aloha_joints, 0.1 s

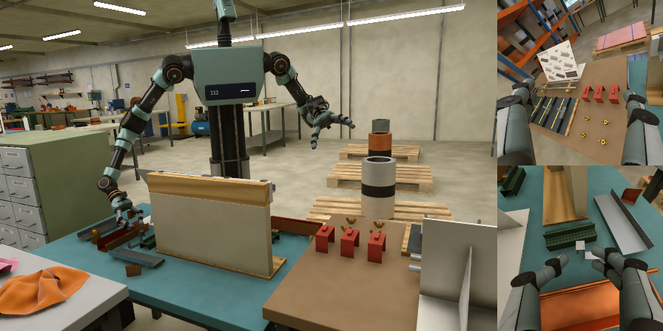R joints -30 41 54 138 -54 -42, 233 -469 74, 59 50 -64, 64 -77 -1, 33, tips 0 -26 145, 12 24 147, -12 25 146. L joints -15 35 130 17 -43 76, 535 286 427, 91 -14 -39, -34 -78 -52, 126, tips 0 75 145, 12 -74 147, -12 -74 147. Torso joints 878. Base. Camera 1632 -235 614, -96 19 -23, 20 98 -6
[-0.265, 0.616, 2.261, 0.292, -0.742, 1.320, 1.00, 0.000, 0.075, 0.145, 0.012, -0.074, 0.147, -0.012, -0.074, 0.147, -0.532, 0.711, 0.938, 2.405, -0.937, -0.727, 0.26, 0.000, -0.026, 0.145, 0.012, 0.024, 0.147, -0.012, 0.025, 0.146, 0.878, 0.000, 0.000, 0.000]

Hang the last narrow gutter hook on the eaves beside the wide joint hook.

[-0.265, 0.616, 2.261, 0.292, -0.742, 1.321, 1.00, 0.000, 0.075, 0.145, 0.012, -0.074, 0.147, -0.012, -0.074, 0.147, -0.468, 0.656, 0.902, 2.343, -0.910, -0.718, 0.23, 0.000, -0.022, 0.144, 0.012, 0.021, 0.146, -0.012, 0.022, 0.145, 0.878, 0.000, 0.000, 0.000]
